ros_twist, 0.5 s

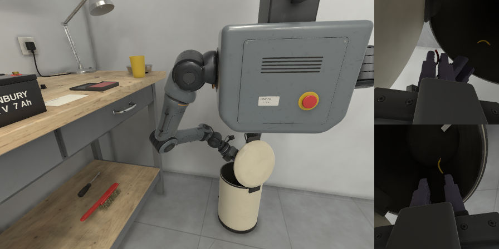R 416 -58 368, -8 10 -99, 99 -14 -9, 27. L 337 -12 433, -9 -75 -66, 73 40 -55, 9. Base. Camera -579 200 1052, 92 9 -39, 9 -100 -3

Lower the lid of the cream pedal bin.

right_twist: {linear: {x: 0.000, y: 0.000, z: 0.000}, angular: {x: 0.00, y: 0.00, z: 0.00}}
right_gripper: {position: 0.045}
left_twist: {linear: {x: 0.000, y: 0.000, z: 0.000}, angular: {x: 0.00, y: 0.00, z: 0.00}}
left_gripper: {position: 0.045}
cmd_vel: {linear: {x: 0.000, y: 0.000}, angular: {z: 0.000}}
